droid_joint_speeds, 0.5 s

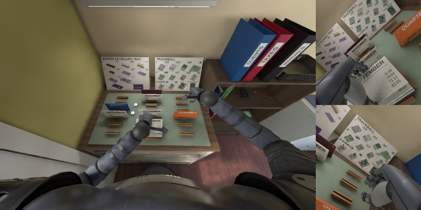R joints 29 44 -44 113 16 -69 52, 558 -215 175, 18 0 -98, 98 -1 18, 19, tips 15 30 124, 21 64 125, 4 64 126, -13 65 122, -27 67 109. L joints 4 15 -45 121 -16 -84 42, 408 54 103, 6 3 -100, -100 7 -6, 87, tips 15 11 123, 21 -91 125, 4 -91 125, -13 -90 121, -27 -84 111. Torso joints 865. Base. Head 0 54. Camera 122 0 716, 58 0 -81, 0 -100 0

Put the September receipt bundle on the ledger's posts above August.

[0.00, 0.00, 0.00, 0.01, 0.00, 0.00, 0.00, 0.80, 0.000, 0.000, 0.000, 0.000, 0.000, 0.000, 0.000, 0.000, 0.000, 0.000, 0.000, 0.000, 0.000, 0.000, 0.000, -0.03, 0.01, -0.01, -0.06, -0.02, 0.08, 0.03, 0.25, 0.000, 0.000, 0.000, 0.000, 0.000, 0.000, 0.000, 0.000, 0.000, 0.000, 0.000, 0.000, 0.000, 0.000, 0.000, 0.000, 0.000, 0.000, 0.000, 0.00, 0.00]
